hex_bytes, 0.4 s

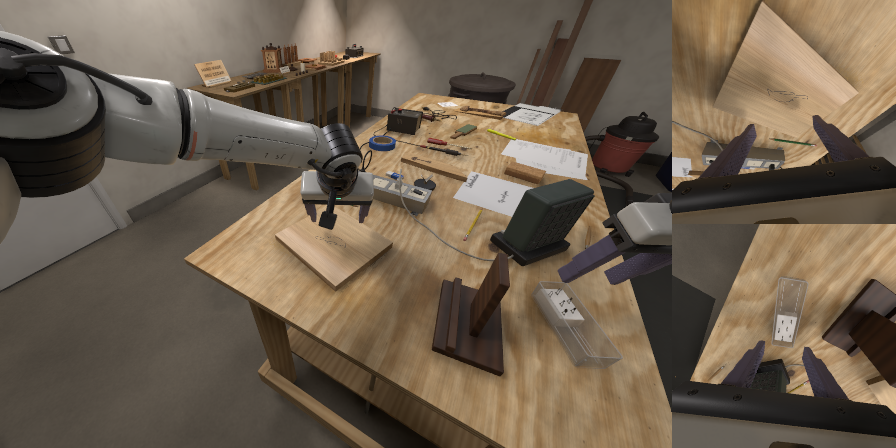R 428 350 298, 2 95 30, -100 0 5, 67. L 4 385 505, 1 85 52, -100 -1 3, 100. Base. Head 0 39. Camera 470, 0 63 78, 100 0 0

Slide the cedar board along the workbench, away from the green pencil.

90E7FFB5280880D8167AE9568199F18038037EB380800800800800800
